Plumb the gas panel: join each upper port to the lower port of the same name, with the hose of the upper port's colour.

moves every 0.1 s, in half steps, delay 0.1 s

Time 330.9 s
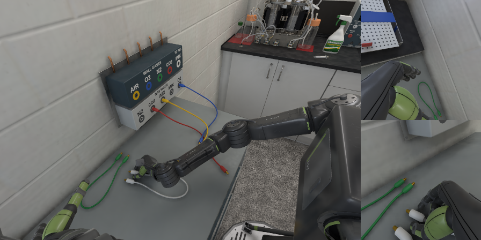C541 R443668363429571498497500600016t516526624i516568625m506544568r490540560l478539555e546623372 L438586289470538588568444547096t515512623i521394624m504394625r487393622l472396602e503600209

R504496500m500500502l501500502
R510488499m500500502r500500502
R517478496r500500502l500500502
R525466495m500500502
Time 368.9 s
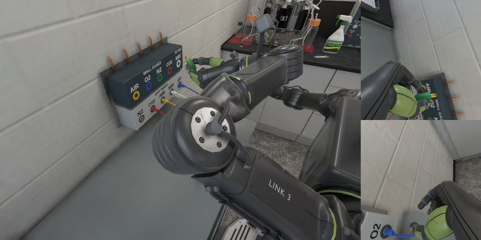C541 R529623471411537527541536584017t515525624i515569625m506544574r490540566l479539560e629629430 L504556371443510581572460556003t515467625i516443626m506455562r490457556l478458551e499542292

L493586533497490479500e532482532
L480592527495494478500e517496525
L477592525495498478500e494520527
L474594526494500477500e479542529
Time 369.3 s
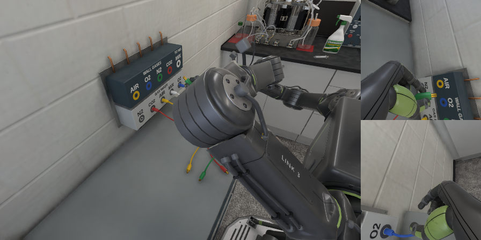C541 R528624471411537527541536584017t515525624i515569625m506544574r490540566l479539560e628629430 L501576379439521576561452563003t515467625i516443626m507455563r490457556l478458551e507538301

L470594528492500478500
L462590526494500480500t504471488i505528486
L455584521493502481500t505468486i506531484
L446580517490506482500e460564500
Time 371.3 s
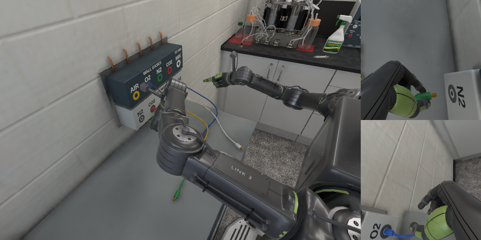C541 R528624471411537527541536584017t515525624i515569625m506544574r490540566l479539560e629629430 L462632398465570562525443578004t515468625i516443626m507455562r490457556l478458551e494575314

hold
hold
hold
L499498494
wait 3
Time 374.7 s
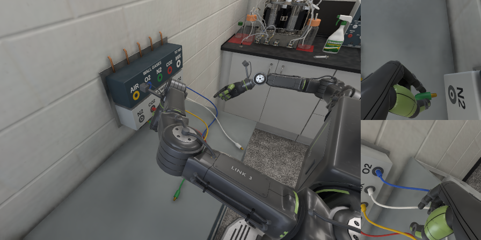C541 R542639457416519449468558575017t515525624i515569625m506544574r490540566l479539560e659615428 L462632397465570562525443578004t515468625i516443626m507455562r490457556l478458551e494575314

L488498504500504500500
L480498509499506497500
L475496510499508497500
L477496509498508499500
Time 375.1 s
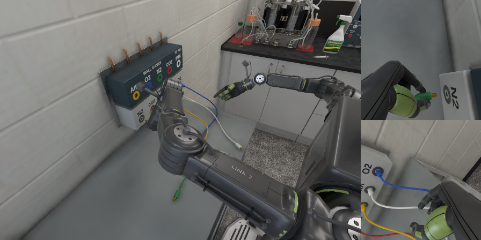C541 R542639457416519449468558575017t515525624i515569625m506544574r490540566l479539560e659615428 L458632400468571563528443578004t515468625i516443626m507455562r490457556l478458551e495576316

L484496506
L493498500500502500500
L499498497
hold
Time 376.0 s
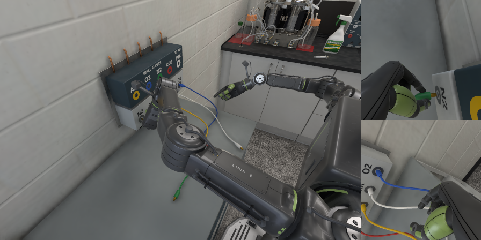C541 R542639457416519449468558575017t515525624i515569625m506544574r490540566l479539560e659615428 L455632402470571564530444577004t515467625i516442626m507455563r490457556l478458551e496578318

L493496500t502484495i503515495
L496496500
hold
Lt502484494i502517494
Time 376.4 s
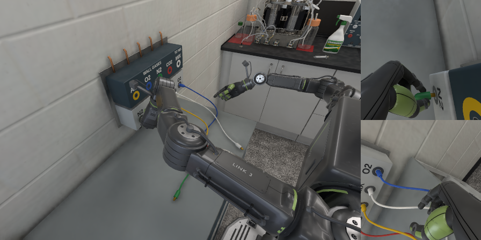C541 R542639457416519449468558575017t515525624i515569625m506544574r490540566l479539560e659615428 L454632402471571564530443577003t515467625i517441626m507455563r490457556l478458551e496578319

R499498497 L498498499t503481493i502520492
Lt503479492i503522491
Lt504476491i504525490
Lt504474490i505527488
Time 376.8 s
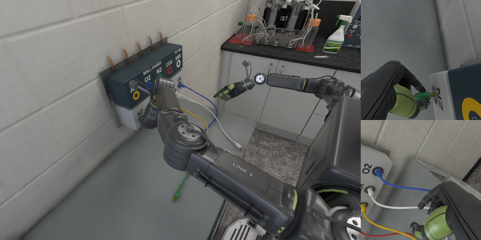C541 R542639456416519449468558575017t515525624i515569625m506544574r490540566l479539560e659615428 L454632402471571564530443577003t514466624i517442626m507455563r490457556l478458551e497578319

Lt505472488i505530486
L498496499500500500500
hold
Li506529486
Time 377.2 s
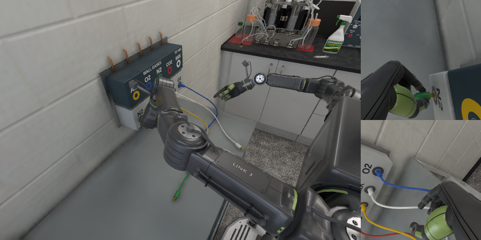C541 R542639456416519449468558575017t515525624i515569625m506544574r490540566l479539560e659615428 L454632402471572564530444577002t514466624i516442626m507455563r490457556l478458551e497578319

hold
L501496498
L500496500
L498494503
L495494504
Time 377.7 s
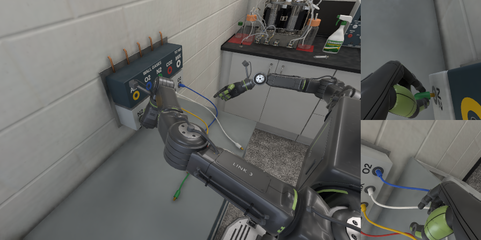C541 R542639456416519449468558575017t515525624i515569625m506544574r490540566l479539560e659615428 L454631403471572563530444577002t514465624i516442626m507455563r490457556l478458551e497578320

L495494504
L495494504
L495496504
hold
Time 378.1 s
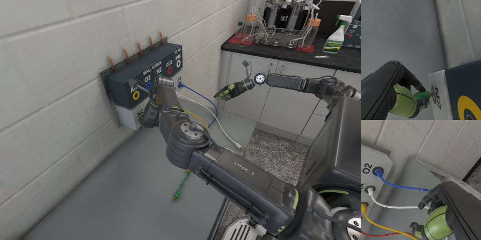C541 R542639456416519449468558575017t515525624i515569625m506544574r490540566l479539560e659615428 L454631403471572563529444577002t514465624i515441626m507455563r490457556l478458551e498579321

Lt506474489
hold
hold
L493494503
L492494505
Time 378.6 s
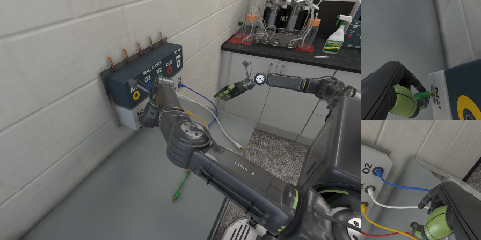C541 R542639456416519449468558575017t515525624i515569625m506544574r490540566l479539560e659615428 L454631403471572563529444577002t514465624i515441626m507455563r490457556l478458551e498579321

L492494505
L495494504
L495494504
hold
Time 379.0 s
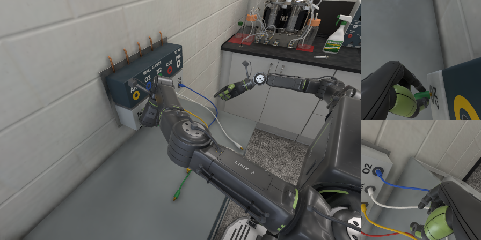C541 R542639456416519449468558575017t515525624i515569625m506544574r490540566l479539560e659615428 L453631404471572563529444578002t514464624i515441627m507455563r490457556l478458551e499579322

hold
L498496499t504483494i504521492
L502498497500500500500t501496499i501505499
Lt500501500i500498500
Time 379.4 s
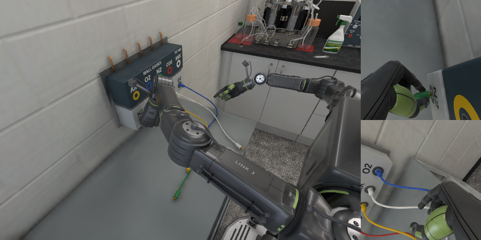C541 R542639456416519449468558575017t515525624i515569625m506544574r490540566l479539560e659616428 L453631403471572563529444577002t515465624i516440627m507455563r490457556l478458551e498579322

L501496498t499503500i498496500
Lt500506500i499493499m500500501r500501501l500500501
L500496496502500501500t500508500i499493498m500502504r500502504l500502504
L503498495504500505500t501504500i500496499m500503505r500503505l500501503
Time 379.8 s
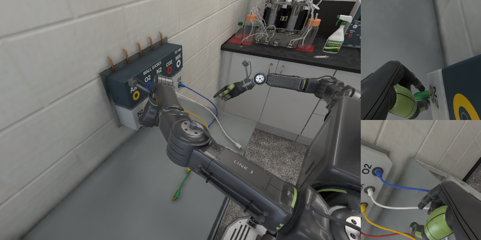C541 R542639457416519449468558575017t515525624i515569625m506544574r490540566l479539560e659615428 L453631404471572563529444578008t514468624i515436627m507455563r490457556l478458551e498579322

L504498493506500509500i500500499m500500505r500501506l501502505
L507500493511500516500i500502500m500500504l500500503
L510502492515502524500r500500502l500500503
L512504493519502526500m500500502r500500502l500500502
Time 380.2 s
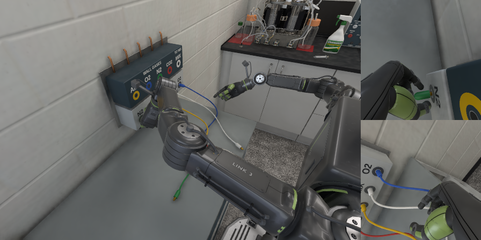C541 R542639457416519449468558575017t515525624i515569625m506544574r490540566l479539560e659615428 L454631403465565567535442574013t515472624i515433625m507457570r490459563l478460557e494577316

L510506492518502528500i500501500m500500502r500500502
L510506492518502528500m500500502r500500502
L512504493519502529500m499500502r500500502l501500501
L512504493518500528500m499500502
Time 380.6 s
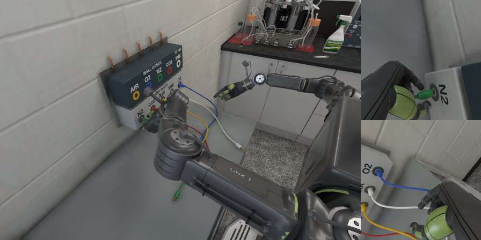C541 R542639456416519449468558575017t515525624i515569625m506544574r490540566l479539560e659615428 L456632403455549575547442567012t515472624i515433625m507457571r490460565l478460558e492576312

L510504492517500525500
L509504494514502519500m500499502e501502503
L506502494509502513500e502500504
hold
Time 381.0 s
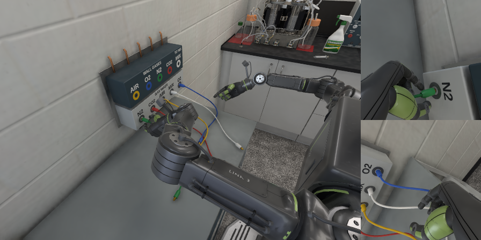C541 R542639457416519449468558575017t515525624i515569625m506544574r490540566l479539560e659615428 L457633402449531580558444559012t515472624i515433625m506457573r490460566l479460559e491577311

hold
hold
hold
L502498497t500495500i500505500
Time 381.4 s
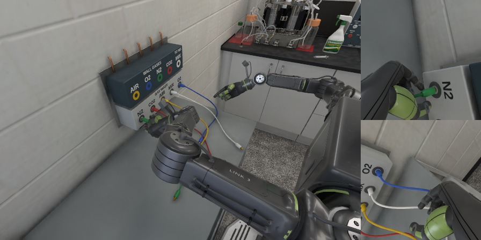C541 R542639457416519449468558575017t515525624i515569625m506544574r490540566l479539560e659615428 L458632402448529581560444558012t515472624i515433625m506457574r490460566l479460559e492577311

hold
L502498497i501505500
Lt500496500i500500499
Lt500496500
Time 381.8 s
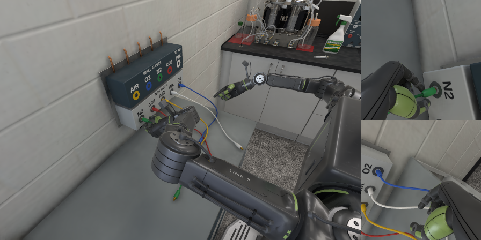C541 R542639457416519449468558575017t515525624i515569625m506544574r490540566l479539560e659615428 L458633402448529581559444558006t515468624i515436626m506456574r490460566l479460559e492577311

Lt500496500i500499500
Lt500496500
Lt500496500i500499500
Lt500496500
Lt500494498i500508498
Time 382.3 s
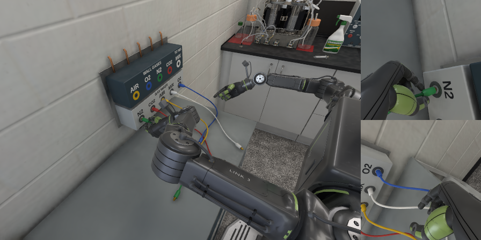C541 R542639457416519449468558575017t515525624i515569625m506544574r490540566l479539560e659615428 L458633402448529581559444558002t515462625i515435625m506456575r490460566l479460559e492577311

Lt502482492i503521493m500500497r500500497l500500498
Lt502478490i504525491
Lm500500497r500500497l501500497
Lt502478490i504524491m500500497r500500497
Lt503477489m500500497r500500497l501500498
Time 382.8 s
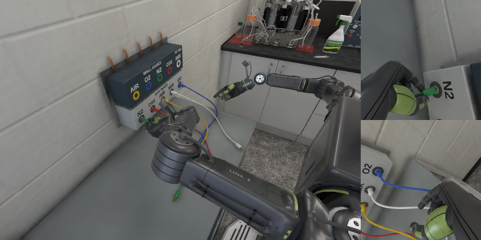C541 R542639457416519449468558575017t515525624i515569625m506544574r490540566l479539560e659615428 L458633402448529581559444558000t515461624i515438625m506456571r490460562l479460556e492577311

Lt503476489i505525490m500500497r500500497l500500498
Lt503475488i505526489m500500497r500500497l500500498
L499496497t503474488i505527489m500500497l500500498
L497494498t503473487i505528488m500500497r500499497l500499498
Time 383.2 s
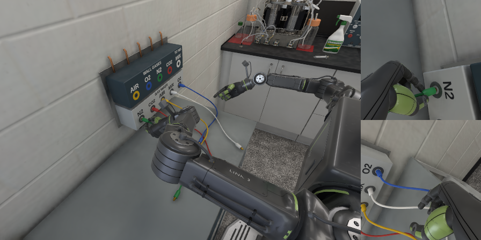C541 R542639457416519449468558575017t515525624i515569625m506544574r490540566l479539560e659615428 L458633402448529580559444558000t515460624i515438625m506456567r491460559l479460554e492577311

L493494500i505528487m500500497l500499498
L489492502t504469484i506532484m500500497
L487492506t505465481i506536481m500499498r499499499l500499499
L483492508t506463478i507538479
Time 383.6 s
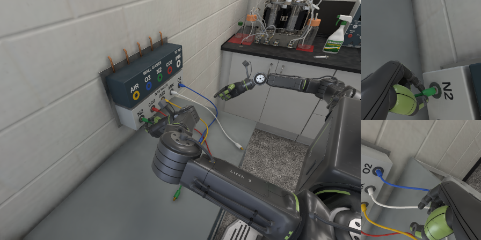C541 R542639456416519449468558575017t515525624i515569625m506544574r490540566l479539560e659615428 L458632402448529581559444558000t514460624i515438625m506456563r490459557l479459552e492577311

L479494510r499498499
L475492513
L475490513
L472490513
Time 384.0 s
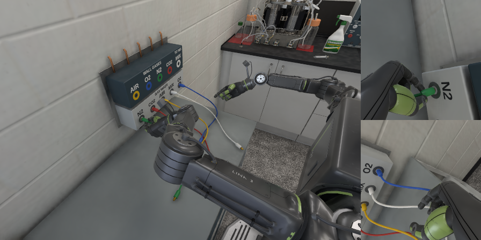C541 R543639456416519449468558575017t515525624i515569625m506544574r490540566l479539560e659616428 L457632402449530580559444558000t512459623i515437625m506455563r490457556l478458551e492577312

hold
hold
hold
hold
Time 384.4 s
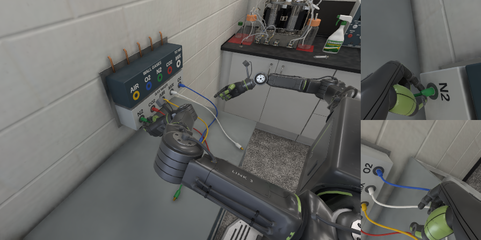C541 R542639456416519449468558575017t515525624i515569625m506544574r490540566l479539560e659616428 L456632403448530580559444559000t512459623i515437625m506455563r490457556l478458551e492577312

L486496507
L490496505
L494496501
L500496496
L503496495
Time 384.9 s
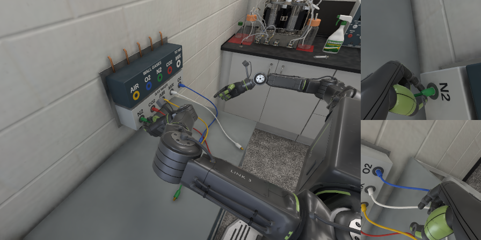C541 R542639456416519449468558575017t515525624i515569625m506544574r490540566l479539560e659616428 L456632402448530580559444558000t513459623i515437625m506455563r490457556l478458551e492577311

L506496494
R503496495500500500500 L506496494502500501500
hold
hold
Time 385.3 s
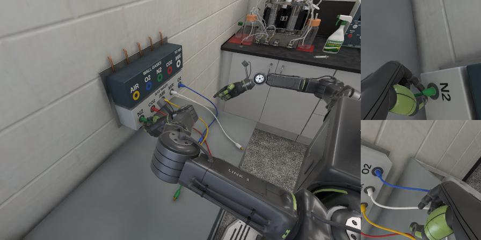C541 R542639457416519449468558575017t515525624i515569625m506544574r490540566l479539560e659615428 L456632402448529580559444558000t514459623i516437625m506455563r490457556l478458551e491577311

hold
R500496496 L502496497
L502496497500500500500
hold
hold
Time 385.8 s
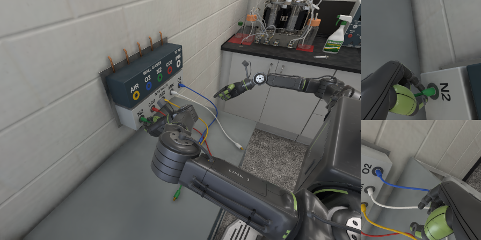C541 R542639456416519449468558575017t515525624i515569625m506544574r490540566l479539560e659615428 L456632402448529580559444559000t514459623i516437625m506455563r490457556l478458551e492577311

Lt507464479
Lt506471485i506532484m500500501r500500501l500500501
Lt503492496i502514495m500502504r500500503l501502503
Lt502512501i500497500m500501509r500501506l501503505
Lt501515501i499494500m500501506r500502508l501502506
Lt501516501i499493500
L500498496t500508500m500500502r500502503l500500503
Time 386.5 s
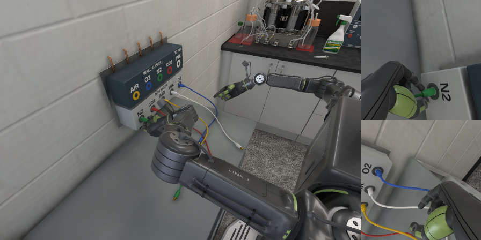C541 R542639456416519449468558575017t515525624i515569625m506544574r490540566l479539560e659615428 L457632402448529580559444559008t515468624i515434625m507457570r490459562l479461556e492577311

Lt500502500i500499500r500500502
Lm500500502r500500501
Lm500500502
Lm500500502
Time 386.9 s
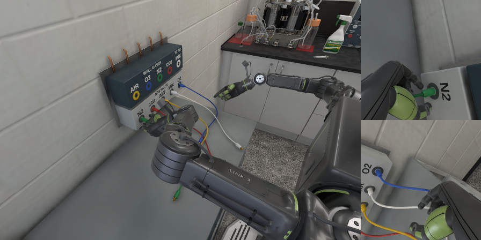C541 R542639456416519449468558575017t515525624i515569625m506544574r490540566l479539560e659615428 L457632402448529580559444558017t515476624i515431625m507457572r490460566l479461559e491577311

L505494492
L511488483
L517480470
L523474460502500501500
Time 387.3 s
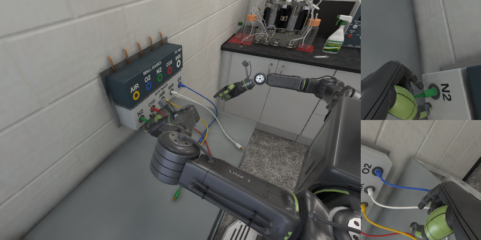C541 R542639457416519449468558575017t515525624i515569625m506544574r490540566l479539560e659615428 L459630399448529580559444559017t515476624i515431625m507457574r490460566l479461559e490575308

L532470454
L539472451
L536478459
L525486473
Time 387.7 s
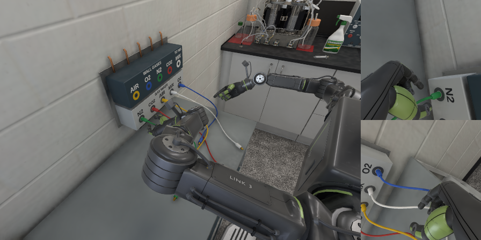C541 R542639456416519449468558575017t515525624i515569625m506544574r490540566l479539560e659615428 L466624390448528581559444558017t515476624i515431625m507457574r490460566l479461559e489570301

L513492484
hold
hold
hold
hold
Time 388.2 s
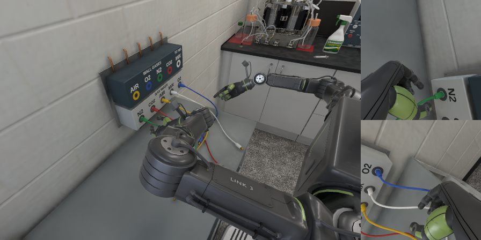C541 R542639456416519449468558575017t515525624i515569625m506544574r490540566l479539560e659615428 L468624388448528580559444558017t515476624i515431625m507457574r490460566l479461559e488569300

R498496489503498499500 L498496492500504500500
R492494476504496498500 L494492484500508500500
R483492456507492497500 L487486472501514498500
R475490439510490495500 L482480462501520498500e487482435
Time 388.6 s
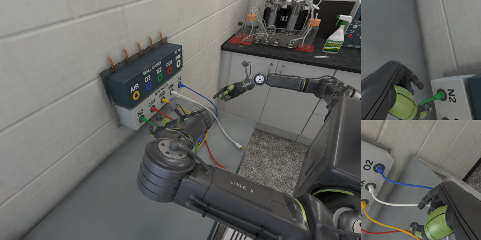C541 R541639453417521448467557575017t515525624i515569625m506544574r490540566l479539560e659615428 L467623387451528583562444556017t515476624i515431625m507457574r490460566l479461559e488569298

R467492422513486494500 L476472449501526498500
R460492410516484494500 L471466441501532498500
R458494406519484493500 L469466437501534498500
R460496407519482493500 L469468437501534498500
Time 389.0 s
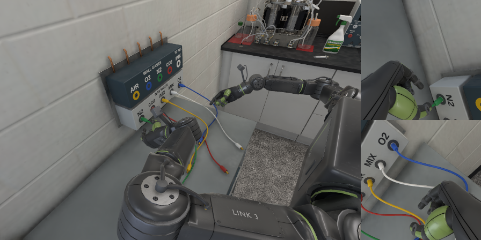C541 R532638434425532442461549577017t515525624i515569625m506544574r490540566l479539560e653618430 L461616375472528592572443539017t515476624i515431625m507457574r490460566l479461559e485565271

R460498407518482495500 L469468437501536498500
R458498406518482498500 L471466438501536498500
R459500405518480498500 L471464438501534498500e522516403
R461502406518480498500 L470466440501534498500e522524414
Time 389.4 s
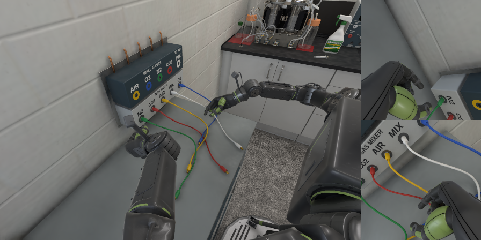C541 R524639416434541437452541578017t515525624i515569625m506544574r490540566l479539560e645624430 L456611363494528596578441522017t515476624i515431625m507457574r490460566l479461559e487566253

R462504411518482498500 L472468444501534498500
R463504417519482500500 L473468449500532500500
R463506414519482500500 L477472454500528500500e512528463
R463508410519480500500 L481476459500524500500
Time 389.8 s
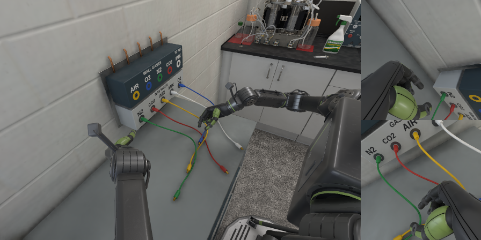C541 R515641395444552435441530575017t515525624i515569625m506544574r490540566l479539560e627633427 L450603351519527594580440501017t515476624i515431625m507457574r490460566l479461559e492572236

R461508406518480502500 L489484469500520500500
R460508407519480503500 L495486482500514500500
R461512408519480503500e425516473 L500492493
R463514407518478505500e427512469
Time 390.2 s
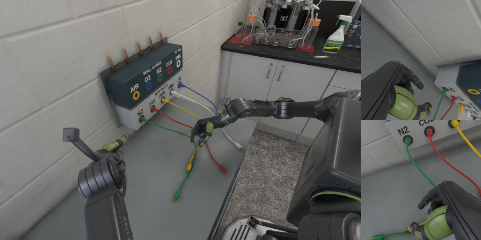C541 R508643377452560435431520569017t515525624i515569625m506544574r490540566l479539560e614638423 L448601346529527592579439493017t515476624i515431625m507457574r490460566l479461559e493575233

R463514410518478505500e430512464 L504498500
R463516410517478506500e432512461
R464522412517480506500e439512458
R467528419516482508500e446512458
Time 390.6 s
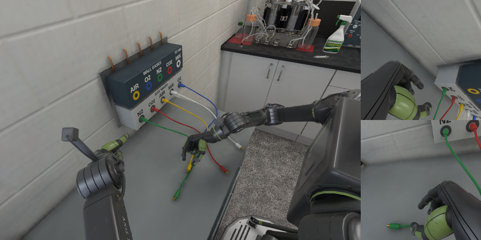C541 R498648355462568437418507557017t515525624i515569625m506544574r490540566l479539560e596641413 L448601346529527592579439493017t515476624i515431625m507457574r490460566l479461559e493575233

R474532433513484506500
R481538452508488505500
R490532472505494503500
R497526486
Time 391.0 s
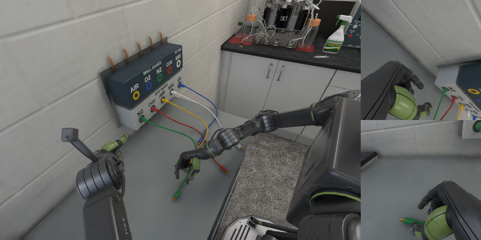C541 R493655344465571439413500550017t515525624i515569625m506544574r490540566l479539560e590643408 L448601346529527592579439493017t515476624i515431625m507457574r490460566l479461559e493575233

R500514496
hold
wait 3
R503498502
R504498505 L505498503
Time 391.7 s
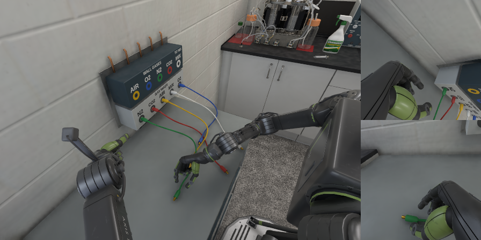C541 R493658343465571439413500550017t515525624i515569625m506544574r490540566l479539560e590645406 L448601346529527592579439493017t515476624i515431625m507457574r490460566l479461559e493575233

hold
R503496502
hold
hold
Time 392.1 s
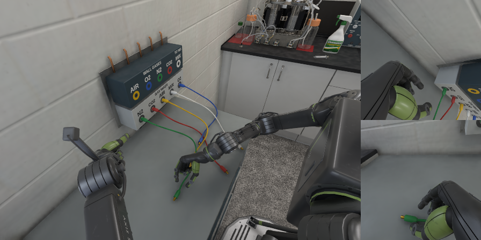C541 R493658344465571439413500550017t515525624i515569625m506544574r490540566l479539560e591645406 L448601346529527592579439493017t515476624i515431625m507457574r490460566l479461559e493575234

R495508492
R488520485500498500500
R482530479
R481534478500498500500
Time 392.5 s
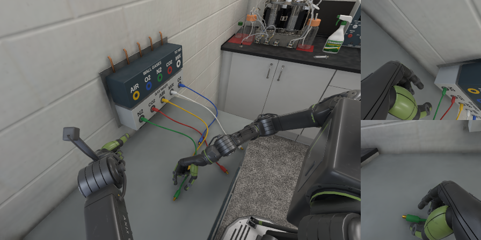C541 R491661341465571439413500549017t515525624i515569625m506544574r490540566l479539560e590646404 L448601346529527592579439493017t515476624i515431625m507457574r490460566l479461559e493575234

R486530484
R495526492
R501518498
R503512499
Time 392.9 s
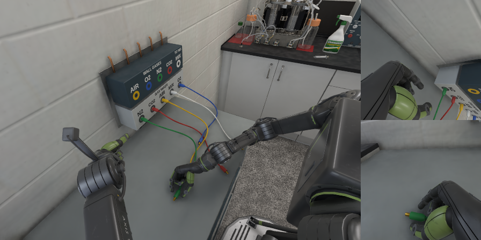C541 R488668338466571438412500548017t515525624i515569625m506544574r490540566l479539560e588648400 L448601346529527592579439493017t515476624i515431625m507457574r490460566l479461559e493575234

R502504501
Rt499501500i500499500
Rt500510498i501490498m500500498r500500498l500501498
Rt500518495i502482495m500500497r500500497l501500497
